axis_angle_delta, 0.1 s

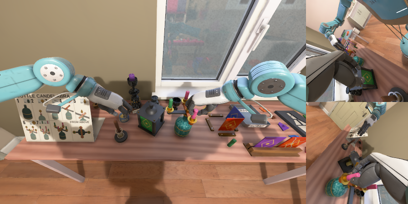R 476 -174 237, 23 -2 -97, 30 95 5, 12, tips 14 33 124, 21 60 126, 4 61 125. L 462 130 243, 25 -8 -97, 14 99 -4, 25, tips 15 -27 124, 21 -67 125, 4 -67 125. Base. Head 0 42. Camera 194 0 547, 74 0 -67, 0 -100 0

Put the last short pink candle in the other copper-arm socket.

right position: 0.0 0.0 0.2; rotation: -0.17 0.98 -0.11 0.2; gripper: 1.6; thumb: 0.0 -0.2 0.0; index: 0.0 0.3 0.0; middle: 0.0 0.2 0.0
left position: 0.0 0.0 0.0; gripper: 2.5; thumb: 0.0 0.0 0.0; index: 0.0 0.0 0.0; middle: 0.0 0.0 0.0
